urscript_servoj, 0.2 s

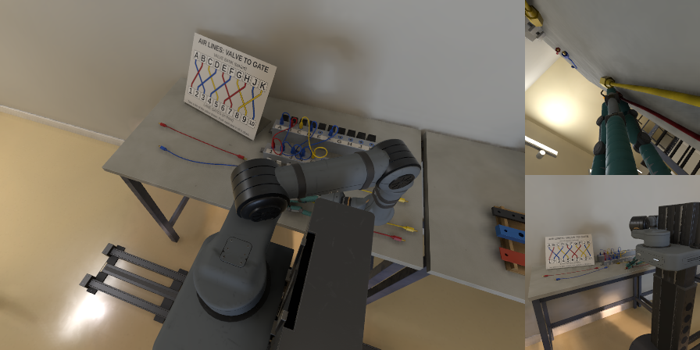R joints 91 58 82 93 4 87 -112, 36 -332 20, 93 1 -37, -37 0 -93, 18. Torso joints 835. Base. Camera -37 101 798, 19 -54 -82, -95 -32 0
servoj([1.5824, 1.0196, 1.4282, 1.6195, 0.0729, 1.5108, -1.9606])
rq_move(220)
set_torso([0.835])
set_base([0.000, 0.000, 0.0000])

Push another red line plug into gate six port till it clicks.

servoj([1.5799, 1.0207, 1.4272, 1.6195, 0.0699, 1.5011, -1.9526])
rq_move(255)
